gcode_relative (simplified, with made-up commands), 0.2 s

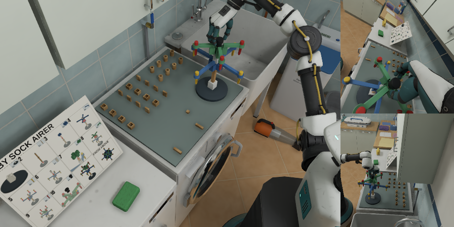R 387 -615 1167, 0 0 -100, 79 61 0, 41, tips 15 19 124, 24 75 126, 7 75 126, -10 40 66, -21 39 60. Base. Camera 463 367 1901, 8 -61 -79, -99 -13 0

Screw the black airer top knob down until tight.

G91 G1 X0.0 Y0.0 Z0.0 A0.0 B0.0 C0.0 S40.7
